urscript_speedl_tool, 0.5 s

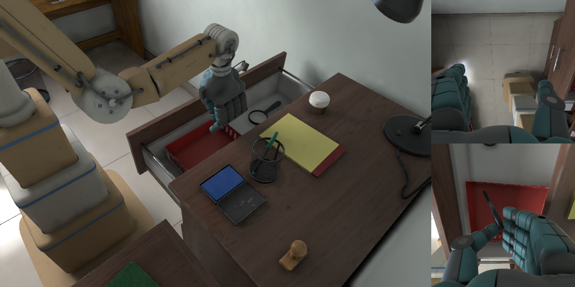R 29 652 678, 4 100 -3, 69 -5 -72, 7, tips 0 -23 179, 43 10 183, 14 10 183, -14 10 183, -43 10 183. L -237 417 1219, 0 100 0, 65 0 -76, 156, tips 0 97 180, 43 -93 183, 14 -93 183, -14 -93 183, -43 -93 183. Camera 863, 1 75 66, 100 -2 0

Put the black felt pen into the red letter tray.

speedl(in_tool([-0.049, -0.032, 0.169, 0.06, 0.00, 0.09]), a=5) # right
rq_move(255) # right
set_thumb([0.000, 0.000, 0.000]) # right
set_index([0.000, 0.000, 0.000]) # right
set_middle([0.000, 0.000, 0.000]) # right
set_ring([0.000, 0.000, 0.000]) # right
set_little([0.000, 0.000, 0.000]) # right
speedl(in_tool([0.000, 0.000, 0.000, 0.00, 0.00, 0.00]), a=5) # left
rq_move(0) # left
set_thumb([0.000, 0.000, 0.000]) # left
set_index([0.000, 0.000, 0.000]) # left
set_middle([0.000, 0.000, 0.000]) # left
set_ring([0.000, 0.000, 0.000]) # left
set_little([0.000, 0.000, 0.000]) # left
